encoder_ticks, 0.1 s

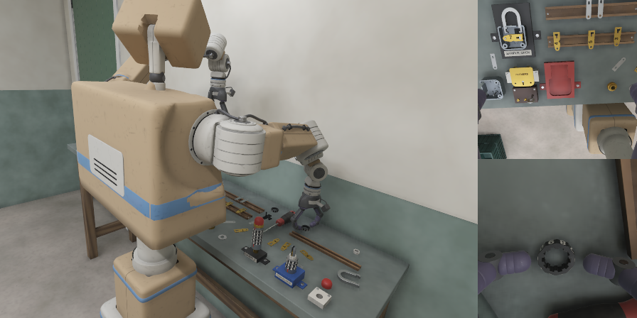R joints 88 -1 -134 40 -56 30 -20, 510 -197 2, 0 0 -100, -95 32 0, 42, tips 0 -30 130, 0 29 131. L joints 136 17 -115 88 -84 43 -117, 400 206 326, 0 0 -100, 0 -100 0, 126, tips 0 75 146, 0 -74 147. Torso joints 551. Base. Camera -361 -643 569, 69 65 -32, 70 -71 7
3050,2039,528,2506,1410,2386,1821,42,0,-30,130,0,29,131,3599,2245,741,3045,1090,2539,714,126,0,75,146,0,-74,147,551,0,0,2048

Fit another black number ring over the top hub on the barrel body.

3042,2035,522,2494,1416,2389,1819,42,0,-30,131,0,29,131,3599,2245,741,3044,1090,2540,714,126,0,75,146,0,-74,147,551,0,0,2048
